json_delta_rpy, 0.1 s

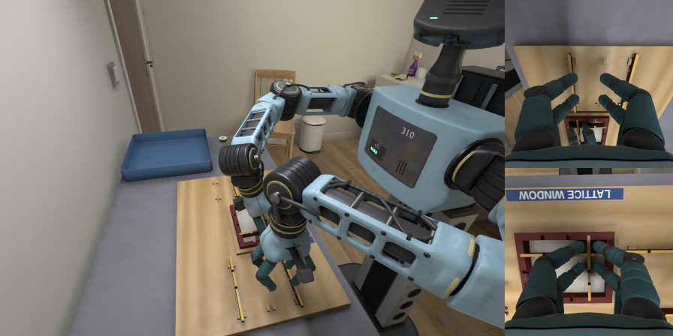R 449 32 44, -34 0 -94, -1 100 0, 11, tips 19 -14 131, 19 14 131, -19 14 131, -19 -14 131. L 474 194 80, 0 0 -100, 100 0 0, 30, tips 19 23 131, 19 -23 131, -19 -23 131, -19 23 131. Base. Camera 601 464 518, -20 -81 -55, -97 23 2

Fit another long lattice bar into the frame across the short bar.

{"right": {"position": {"x": 0.7, "y": -13.5, "z": 7.6}, "rotation": {"roll": 0.3, "pitch": -1.2, "yaw": 4.6}, "grip": 0.09, "thumb": {"thumb_x": 0.0, "thumb_y": 1.6, "thumb_z": -0.2}, "index": {"index_x": 0.0, "index_y": -1.4, "index_z": -0.5}}, "left": {"position": {"x": 9.5, "y": -1.6, "z": -3.6}, "rotation": {"roll": 2.9, "pitch": 0.5, "yaw": 0.1}}}
